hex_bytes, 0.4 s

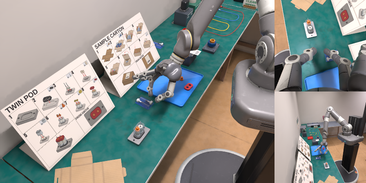R 73 755 783, -48 82 -31, -63 -7 77, 22, tips 0 -24 176, 30 125 157, 0 21 178, -30 123 159. Camera 880, -1 68 73, 100 1 0

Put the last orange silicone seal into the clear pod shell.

4299815EB7BC7D0864DB880080080080080080080080080080080B7F2
